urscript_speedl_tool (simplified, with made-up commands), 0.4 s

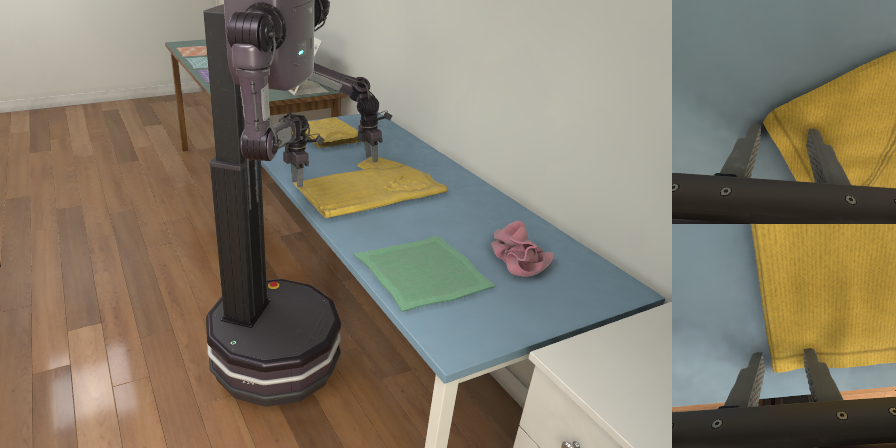R -117 892 1842, 1 100 -3, 43 -4 -90, 39. L 162 891 2074, 12 99 2, 42 -3 -91, 45. Base. Camera 1686, 1 50 87, 100 -2 0

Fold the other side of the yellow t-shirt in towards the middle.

right: speedl(in_tool([0.000, 0.006, 0.002, -0.01, 0.00, 0.00]), a=5)
right: rq_move(193)
left: speedl(in_tool([0.001, 0.005, 0.002, 0.00, 0.00, 0.00]), a=5)
left: rq_move(182)
set_base([0.000, 0.000, 0.000])
